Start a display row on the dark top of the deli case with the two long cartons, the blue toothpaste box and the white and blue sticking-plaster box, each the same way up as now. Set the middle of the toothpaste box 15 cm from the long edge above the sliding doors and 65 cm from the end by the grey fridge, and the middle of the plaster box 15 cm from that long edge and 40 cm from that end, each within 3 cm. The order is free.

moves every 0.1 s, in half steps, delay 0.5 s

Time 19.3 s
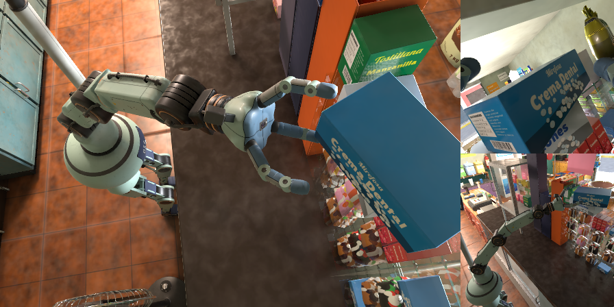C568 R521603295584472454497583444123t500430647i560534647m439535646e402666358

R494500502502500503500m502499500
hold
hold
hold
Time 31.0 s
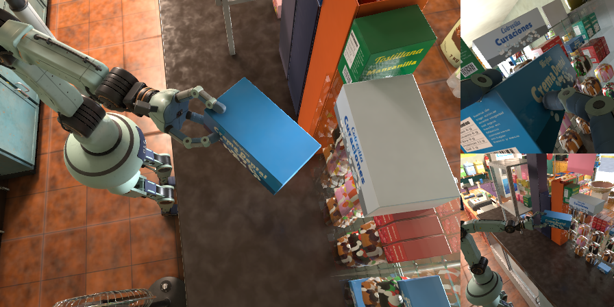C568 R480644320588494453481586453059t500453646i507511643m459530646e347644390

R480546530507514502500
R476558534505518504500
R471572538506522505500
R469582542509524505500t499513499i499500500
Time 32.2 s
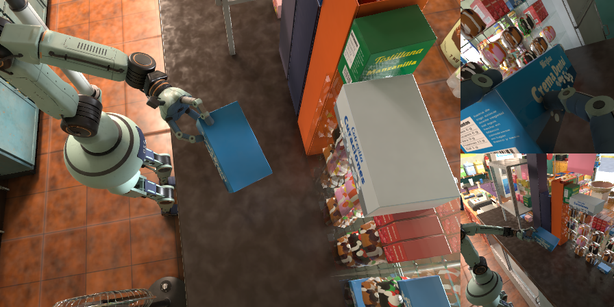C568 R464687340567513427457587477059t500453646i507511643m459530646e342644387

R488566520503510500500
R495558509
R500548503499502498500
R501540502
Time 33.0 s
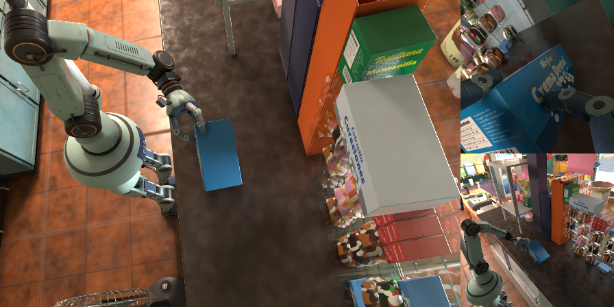C568 R454722354545524414446584495059t500453646i507512643m459530646e366645390

R502532499501500502500
R500532500
R500532500t499514498i499498499m521479492
R502530499
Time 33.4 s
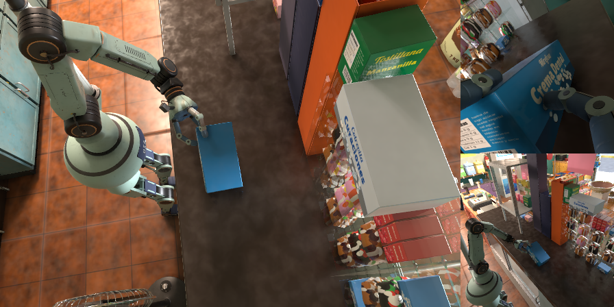C568 R453728354545523414447585495058t500453646i507511643m458528646e371647392

R502524499t499514498m523480492
R500516497
R500510497
hold
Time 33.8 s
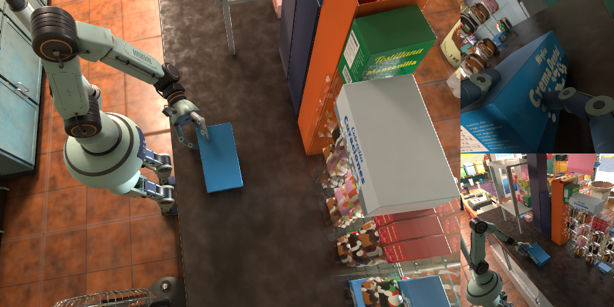C568 R453735354545522414447585494058t500451646i508511643m459524646e377649394

Rt499516498i499498499m521481492
hold
hold
R502502499508500504500t499512499i501499501m515485495
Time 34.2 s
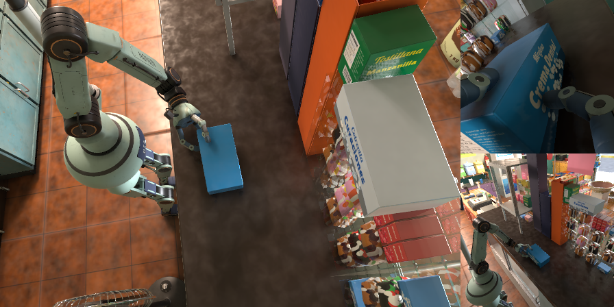C568 R453740354545522413447585494057t500450646i508511643m460524646e382651395

R501502502512500506500t499510499i503499501m512487496
R500500503515500509500t499508500i504499502m510489497
R498500504519500511500t499507500m509490498
R496500505521500514500t499506501i498496498m509492499
R496500505521500514500i498497497m508492498
R498500504521500511500t499506500i499497498m508492498
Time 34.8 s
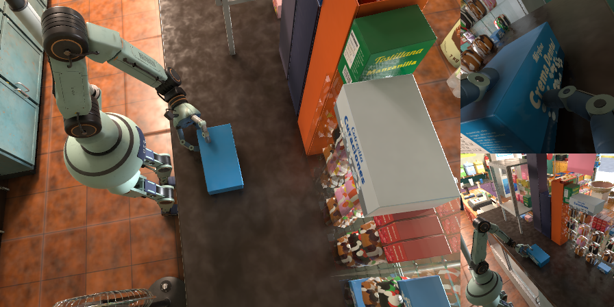C568 R453740354545523414447585495057t500450646i509510643m461524646e382650395

R498500504521500511500i501500500
R498500504521500511500t499506500
R498498504521500511500m508491499
R498500504521500511500
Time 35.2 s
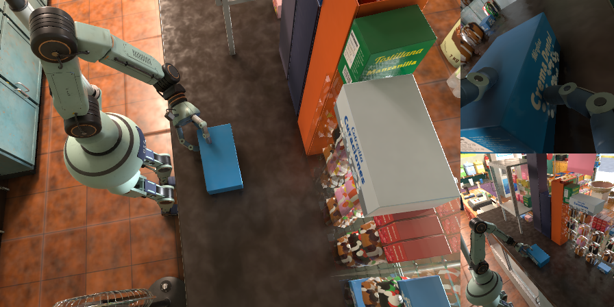C568 R453740355543535417442581504060t500449646i512509644m459526647e375648393

R498500504523498513500
R498500504523498513500
R500502503521500514500
R500502503522500516500
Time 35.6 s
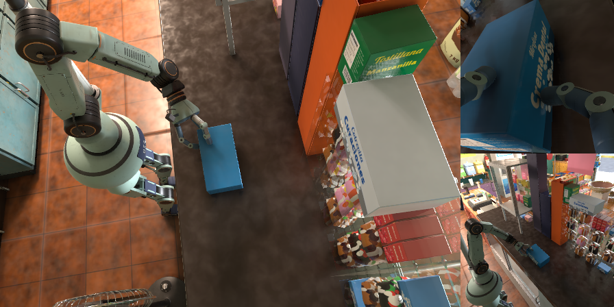C568 R452741356540549423436576515062t500446646i511506642m458527647e369646390

R500504503524500514500
R500504500520500512500
R500504497517500512500
R502502499509500505500t500509499i514508502m510494498
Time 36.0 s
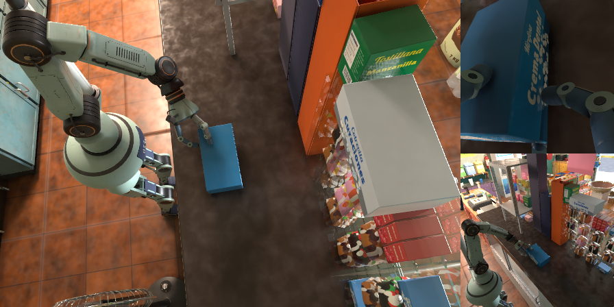C568 R452740357537561430432569524067t500442646i511507642m456528647e363645389

Rt500507500i524514504m502499500
Rm501500501
R499500498
Rt500503500m499500501
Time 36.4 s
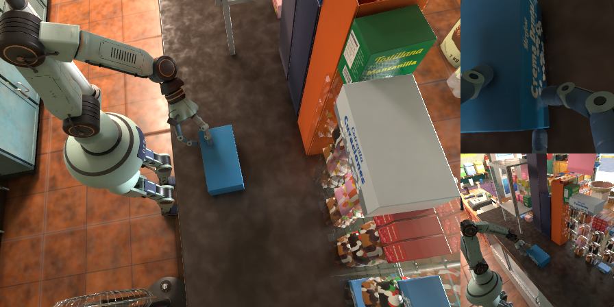C568 R451741358532572439427560532055t500451647i511507642m462522646e360644388

Rt500503500
R500500500t500504500
Rt500498500i505503500m495503500
Rt500484500i515509500m485509500
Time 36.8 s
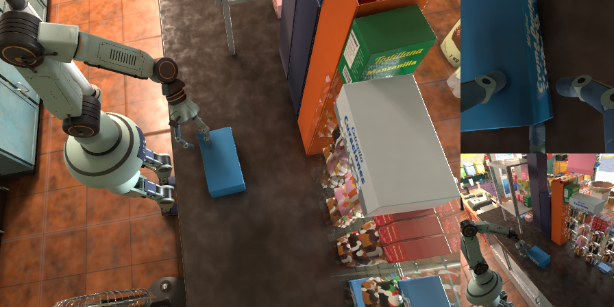C568 R451741358531574440426558534064t500457647i532519646m465520646e360644388

Rt500474499i519511500m481511500
Ri516509500
Rt500491499
Rt500501500
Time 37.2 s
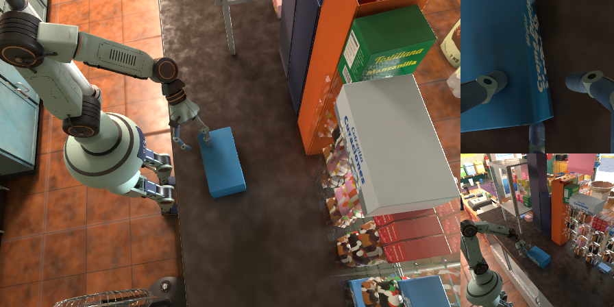C568 R451740358531574440426558534067t500458647i535520646m464520647e360644388

hold
hold
hold
hold
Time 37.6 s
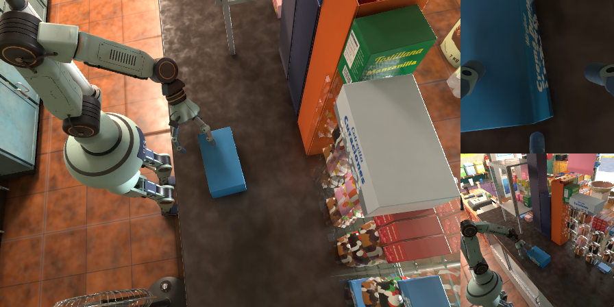C568 R451741358531574440426558534110t500434646i553531647m447530647e360644388

hold
R498494504
R496486508t500498500i502501500m498501500
R495474509499498498500
R496460508495496496500t500496500i503502500m496502500
R499438506489494493500
R502416503485490491500t500496500i503502500m496502500
R503406500481488489500t500497500i503502500m497502500
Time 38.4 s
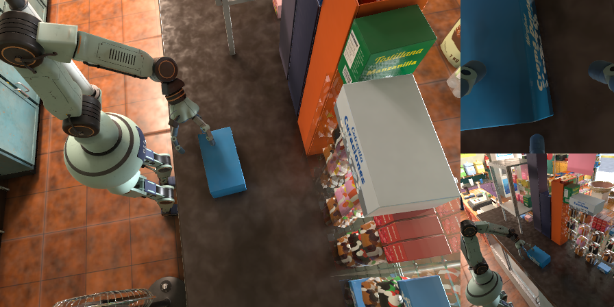C568 R451740359531574440426558534111t500436646i555532647m445531647e360644388

R502404499480488488500
R502420499483490491500
R503442500487492493500
R504468499
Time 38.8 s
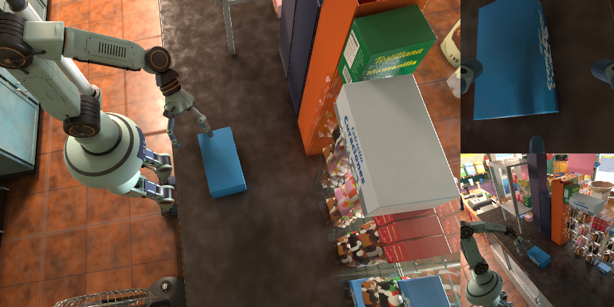C568 R451728360536569438427563528118t500432647i558534647m442533647e353644387

hold
R500500500
hold
hold
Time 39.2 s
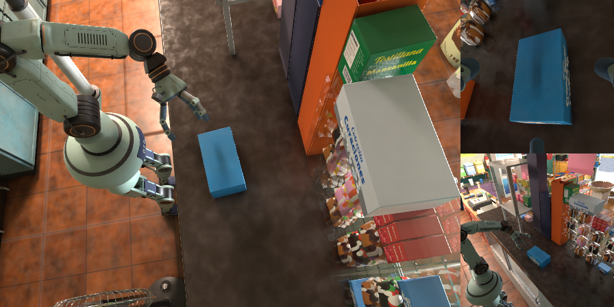C568 R452709360547558433431571513124t500430647i560535647m439535647e342644384

hold
hold
R499502498
hold
hold
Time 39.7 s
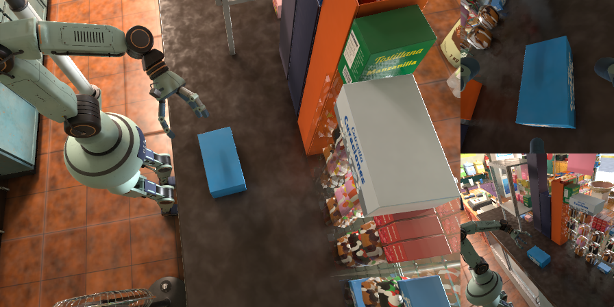C568 R452706360548556433431572511124t500430647i560535647m439535647e341644384

hold
R506492498498500497500
R516484495497498492500
R529472492497498487500
R540460489497498482500
R550448486493496478500
R558436483492496473500
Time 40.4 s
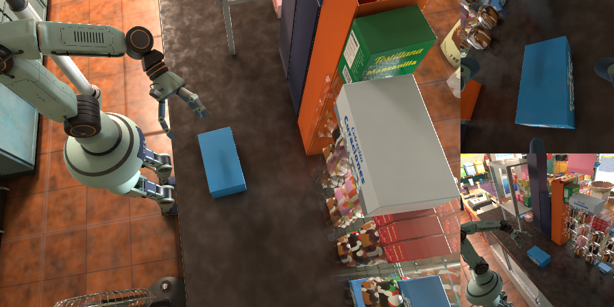C568 R452706360548556432432572511124t500430647i560535647m439535647e341644384

R562426482492494471500
R565420483491492469500
R561418483488492469500
R559418485488492469500
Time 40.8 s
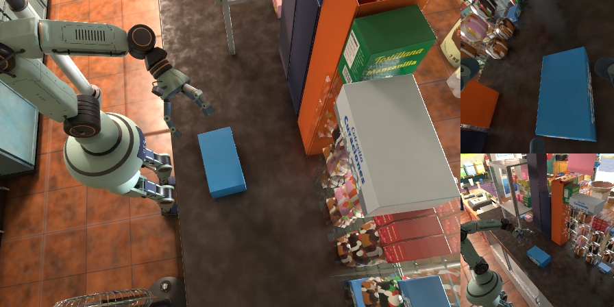C568 R459699358555548432440579508124t500430647i560535647m439535647e342644385

R560416486490490470500
R557414486488488471500
R553412487486488473500
R551410488486486473500
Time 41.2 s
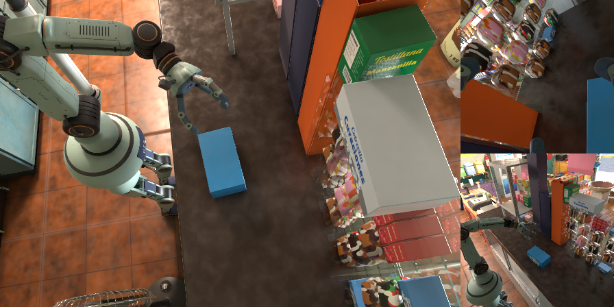C568 R474682354567531432458591500124t500430647i560535647m439535647e346644386

R550410489485486474500
R550408489483484475500
R549408488483482478500
R547408486480482480500t500501500
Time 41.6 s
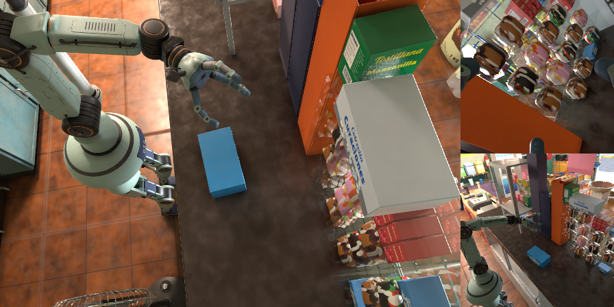C568 R487663351576510436479597490124t500430647i560535647m439535647e352644387

R546410484477482483500
R545416480477482487500
R542424473477484493500
R537434463476486498500
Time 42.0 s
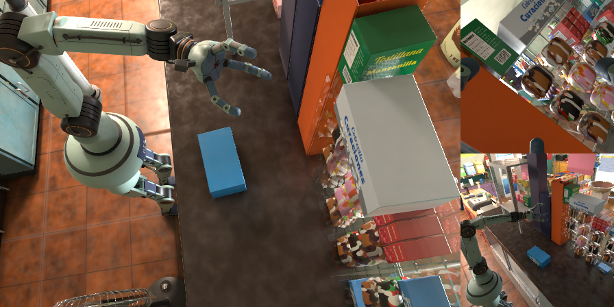C568 R500640348583487446501597477124t500430647i560535647m439535647e360644387

R530448454475492504500
R521460446479498509500
R514472446485502509500
R508482451486504508500
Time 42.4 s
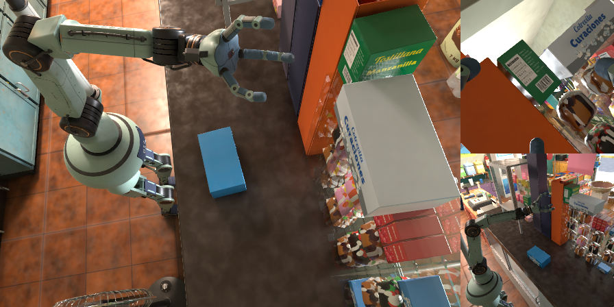C568 R509623345587472459513593464123t500431647i560535647m439535647e367646385

R503490462489506506500
R499494473495506504500
R499496486
hold
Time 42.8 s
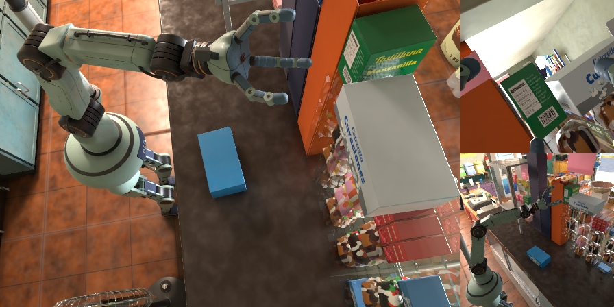C568 R516612333590471468510586449123t500431647i560535647m439535647e377649379

hold
hold
R514502495
R527504486
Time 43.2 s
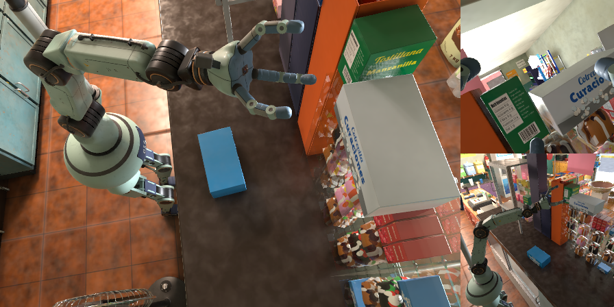C568 R516610327590473467505583445123t500431647i560535647m439535647e380650377

R541506481498500501500
R548506478
R545506483
R537502489
R524498492
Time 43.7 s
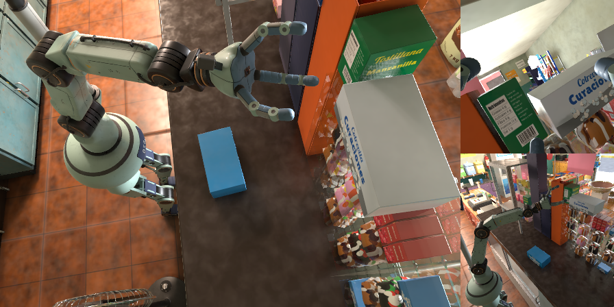C568 R518610326590473466505583445123t500431647i560535647m439535647e381650376

R513500490
R498500484499502498500
R488500479499504498500
R483500475500504500500m501500500
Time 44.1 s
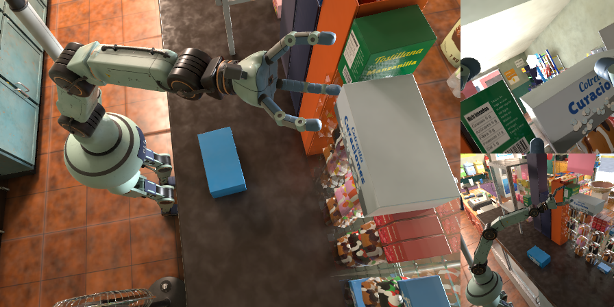C568 R528611322590473467504583445123t500431647i560535647m439535647e392656372

R481500472500504500500m502500499
R481500472500504500500
R482498473500504500500
R484500472500504500500
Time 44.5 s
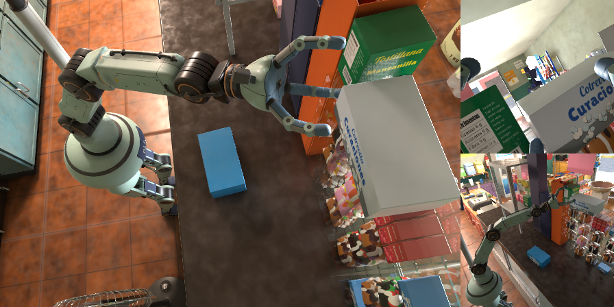C568 R529611319590472466504583444124t500431647i560535647m439534647e396659370

R485500471500506500500m502501500
R487500470500506500500
R487498470500506500500m502501501
R490500470500506500500m501501501
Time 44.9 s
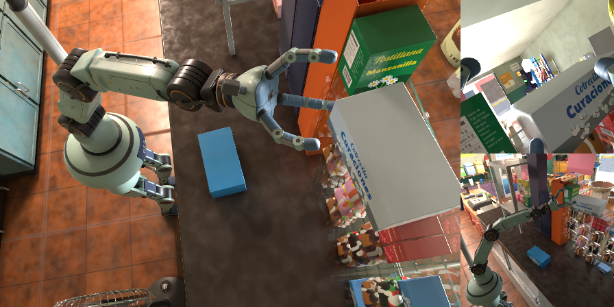C568 R525611313589472463503583444123t500431647i560535647m439534646e394658369

R490500470
R490500475500504500500
R487502483
R479508499501502502500
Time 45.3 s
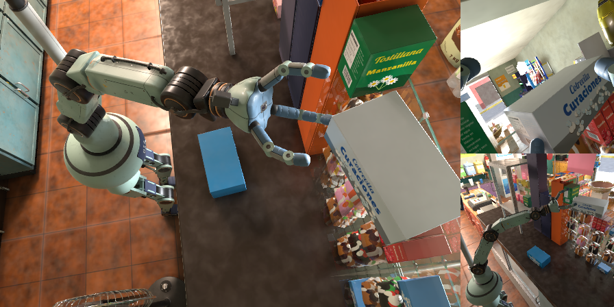C568 R522611306587472459500583444123t500431647i560535647m440535646e393657367

R470514510501502504500
R477534513505500509500i500499500m500499500
R493552508508500514500m499499500
R504552502508500517500
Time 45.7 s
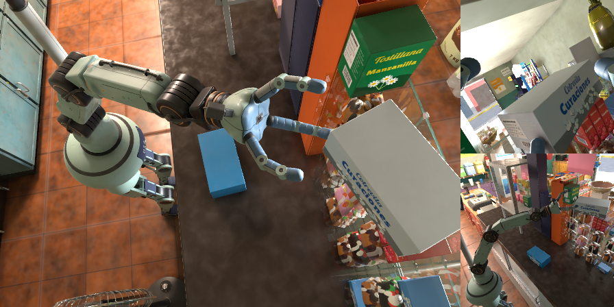C568 R520611302586472457499583444123t500431647i560535647m440535647e393657366

R506542501505500514500
R501520502503500508500
hold
R500500500
